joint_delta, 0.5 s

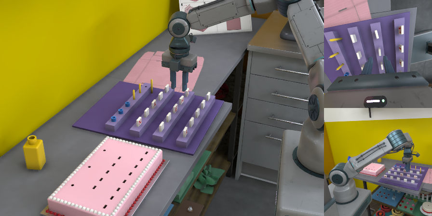R joints -108 -60 -114 92 -60 68 109, 530 -303 102, -1 -2 -100, -98 19 0, 30. Torso joints 463. Base. Camera 218 1014 804, 24 -83 -50, -96 -27 0

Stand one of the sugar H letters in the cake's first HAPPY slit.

R519484501514489486452500 B500500500
